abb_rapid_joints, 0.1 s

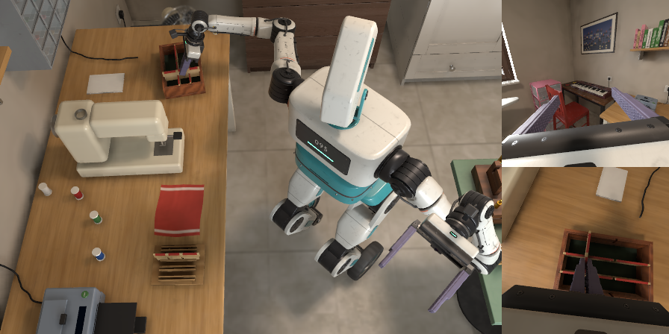R joints 107 140 -92 97 -98 77 -9, 119 -733 26, 33 -23 -92, -57 -82 0, 4. L joints -11 58 87 144 -96 82 30, 345 423 397, 100 1 -7, 2 -99 13, 128. Torso joints 257. Base. Camera 782 441 1463, -33 -39 -86, -72 69 -5
T_ROB_R: MoveAbsJ [106.6,140.0,-92.3,97.0,-98.0,76.7,-9.3], vmax, fine, tool0;
T_ROB_R: g_MoveTo 3.7;
T_ROB_L: MoveAbsJ [-11.1,58.2,87.1,143.9,-95.5,82.0,30.1], vmax, fine, tool0;
T_ROB_L: g_MoveTo 128.0;
Set_torso [257.5];
Set_base [0.0,0.0,0.0];

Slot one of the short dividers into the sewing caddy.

T_ROB_R: MoveAbsJ [106.6,140.2,-92.8,97.2,-98.2,76.3,-9.2], vmax, fine, tool0;
T_ROB_R: g_MoveTo 0.0;
T_ROB_L: MoveAbsJ [-11.1,58.3,87.1,143.9,-95.6,82.0,30.2], vmax, fine, tool0;
